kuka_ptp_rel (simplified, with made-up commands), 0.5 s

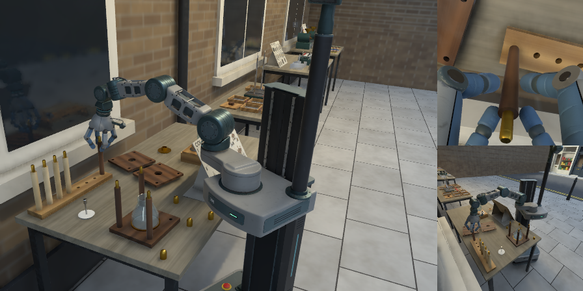R joints 94 -29 59 51 2 58 -60, 286 -696 172, 8 -20 -98, 99 -11 10, 40, tips 0 -29 158, 29 0 157, 0 29 157, -29 0 157. Torso joints 594. Base. Camera 868 791 835, -61 -69 -39, -77 64 6

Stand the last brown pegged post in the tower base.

PTP_REL {A1 -0.04, A2 0.11, A3 0.98, A4 0.35, A5 -0.09, A6 -1.33, A7 0.03}
GRIP(34.0)
SET_thumb({thumb_x 0.0, thumb_y 6.0, thumb_z 0.0})
SET_index({index_x -5.5, index_y 0.0, index_z 0.0})
SET_middle({middle_x 0.0, middle_y -5.5, middle_z 0.0})
SET_ring({ring_x 5.0, ring_y 0.0, ring_z 0.0})
